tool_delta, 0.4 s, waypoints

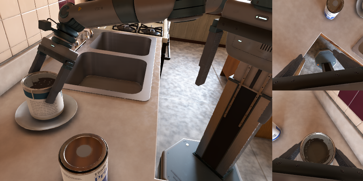R -274 369 482, -36 80 -48, -80 0 59, 111. L 210 198 297, 0 100 0, -61 0 79, 128. Camera 1386, 6 57 82, 99 -10 0

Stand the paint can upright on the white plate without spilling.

R492501510500500500485 L499500500500500500500
